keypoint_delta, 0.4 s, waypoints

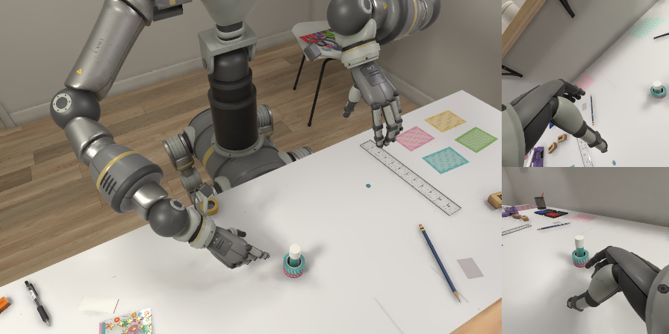R -32 664 420, 46 77 44, 69 0 -72, 42, tips 13 2 105, 12 76 105, 5 37 62, -8 34 55, -18 33 50. L 186 428 517, 0 100 0, -47 0 88, 81, tips 13 10 103, 18 -89 104, 3 -90 105, -11 -90 102, -24 -88 86. Camera 711, -4 71 70, 100 6 0

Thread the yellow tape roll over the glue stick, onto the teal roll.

R413500607473501507482500531t500500500i500500500m500500500r500500500l500500500 L500500500
